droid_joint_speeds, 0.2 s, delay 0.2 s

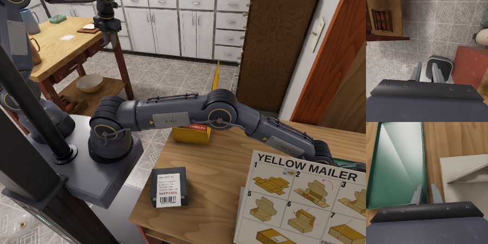R joints 76 60 -15 34 8 28 5, 172 -950 22, 4 -61 -79, -100 -6 0, 22. L joints -46 35 -28 78 -15 80 28, 487 90 287, 4 21 -98, 5 -98 -21, 28. Torso joints 573. Base. Camera -308 -606 710, 66 29 -70, 35 -93 -5

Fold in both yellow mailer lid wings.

[-0.11, -0.46, -0.01, 0.51, -0.03, 0.15, -0.02, 0.63, 0.00, 0.00, 0.00, 0.00, 0.00, 0.00, 0.00, 0.75, 0.000, 0.000, 0.000, 0.00]
